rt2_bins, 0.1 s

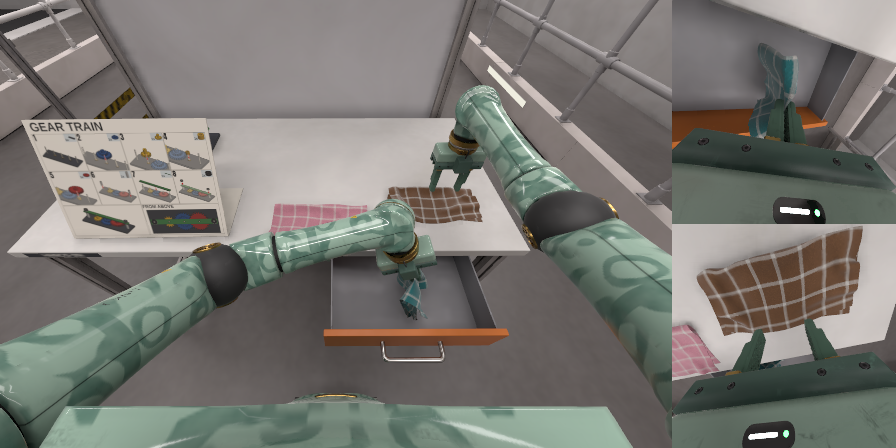R 617 -294 952, -2 -2 -100, 0 -100 2, 56. L 386 -182 888, 0 -42 -91, 0 -91 42, 3. Base. Head 0 52. Camera 126 0 1412, 62 0 -79, 0 -100 0

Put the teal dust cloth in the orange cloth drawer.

0 128 128 128 128 128 128 126 128 132 124 124 128 128 243 128 128 128 128 128
